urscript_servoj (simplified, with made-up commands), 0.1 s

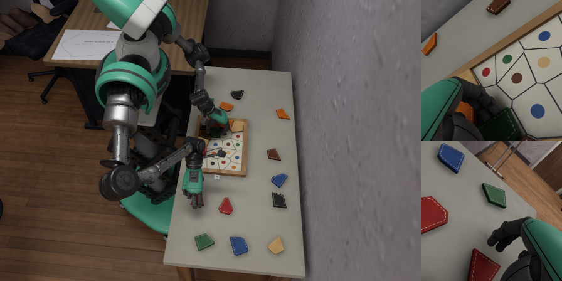R joints 14 77 -52 134 31 -104 145, 265 -357 34, 0 0 -100, 5 -100 0, 69, tips 14 5 124, 24 89 125, 6 89 125, -10 41 66, -21 39 59. L joints 36 20 -77 117 11 -104 87, 307 -28 31, -17 0 -99, -97 -16 17, 42, tips 15 -14 124, 24 -71 125, 6 -71 125, -10 -42 59, -22 -40 54. Torso joints 348. Base. Camera 372 -967 1196, -6 60 -79, 100 10 0
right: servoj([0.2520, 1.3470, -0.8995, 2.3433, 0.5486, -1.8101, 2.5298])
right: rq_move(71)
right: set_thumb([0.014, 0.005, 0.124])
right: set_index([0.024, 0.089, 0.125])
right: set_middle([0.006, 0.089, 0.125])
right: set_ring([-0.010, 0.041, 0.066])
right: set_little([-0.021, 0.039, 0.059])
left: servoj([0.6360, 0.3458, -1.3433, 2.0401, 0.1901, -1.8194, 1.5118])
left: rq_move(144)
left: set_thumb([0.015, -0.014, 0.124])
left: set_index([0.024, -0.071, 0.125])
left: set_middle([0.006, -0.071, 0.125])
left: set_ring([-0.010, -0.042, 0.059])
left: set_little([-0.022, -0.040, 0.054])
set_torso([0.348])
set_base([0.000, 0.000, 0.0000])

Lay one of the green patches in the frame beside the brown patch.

right: servoj([0.2515, 1.3458, -0.9003, 2.3414, 0.5470, -1.8091, 2.5296])
right: rq_move(73)
right: set_thumb([0.015, 0.006, 0.124])
right: set_index([0.024, 0.087, 0.125])
right: set_middle([0.006, 0.088, 0.125])
left: rq_move(183)
left: set_thumb([0.015, -0.023, 0.123])
left: set_index([0.024, -0.068, 0.124])
left: set_middle([0.006, -0.068, 0.124])
left: set_ring([-0.010, -0.042, 0.058])
left: set_little([-0.021, -0.041, 0.053])
set_base([0.000, 0.000, -0.0001])
